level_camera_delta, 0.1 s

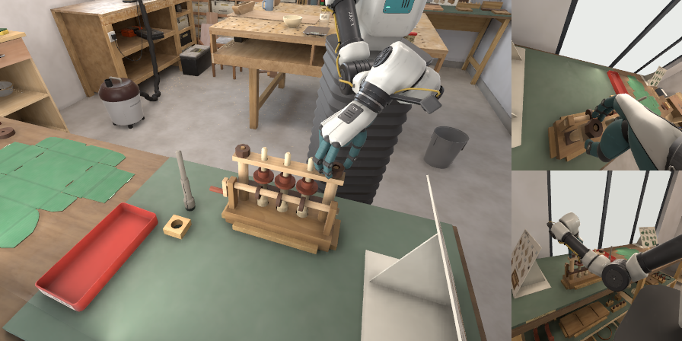R 181 375 457, 0 100 0, -89 0 -45, 42, tips 15 18 124, 24 75 125, 6 76 125, -10 40 62, -21 39 56. Base. Camera 607, 0 65 76, 100 -1 0

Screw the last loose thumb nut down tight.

R499500501500438500501t500499500i500500500m500501500r500499502l501499501 B500500500
